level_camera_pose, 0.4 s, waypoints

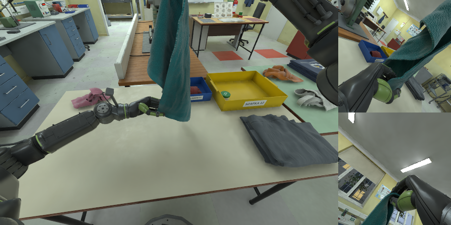R 33 -71 444, -98 20 4, -20 -98 1, 0, tips 17 42 123, 22 56 126, 4 54 123, -13 50 122, -28 53 109. L -21 362 382, 93 16 -34, -35 0 -94, 19, tips 15 -31 123, 21 -65 125, 4 -65 125, -12 -65 122, -28 -67 109. Base. Head 8 44. Camera 529, 0 70 72, 100 0 0
R508482361402520504480402501000t500500500i500500500m500500500r500500500l500500500 L495591346593516466465500406019t500500500i500500500m500500500r500500500l500500500 B500500500 E500500

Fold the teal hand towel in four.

Rt500512495i499489496m500499500 L495591346593516466465500406015t500495500i500504500m500501501r500503500l500503500
